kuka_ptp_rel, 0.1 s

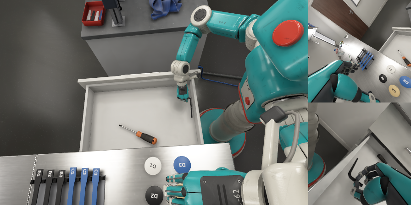R joints 78 50 -103 107 100 -40 -41, 281 -70 64, -18 1 -98, 7 100 0, 0, tips 11 24 72, 13 35 74, 4 29 44, -6 27 38, -14 27 35. L joints 163 32 -102 35 101 -109 3, 351 251 556, 0 0 -100, -100 0 0, 63, tips 10 8 81, 14 -69 82, 3 -70 83, -8 -70 80, -19 -69 68. Torso joints 196. Camera 390 235 816, 5 -37 -93, -100 5 -8

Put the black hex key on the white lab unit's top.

R: PTP_REL {A1 0.26, A2 0.02, A3 0.02, A4 0.34, A5 -0.16, A6 -0.11, A7 0.48}
